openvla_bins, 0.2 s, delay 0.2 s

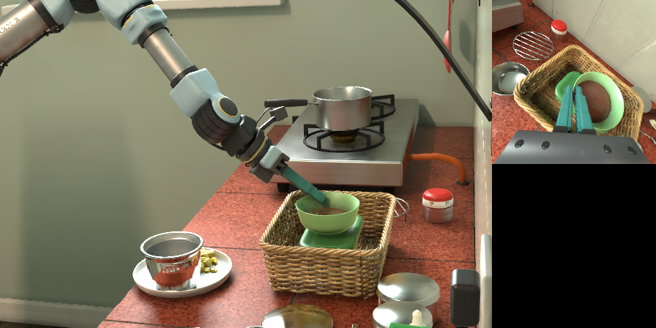R 135 60 1385, 77 58 25, 27 5 -96, 5. Camera 627, -7 -95 -32

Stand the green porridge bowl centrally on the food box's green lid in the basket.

128 128 128 128 128 128 0
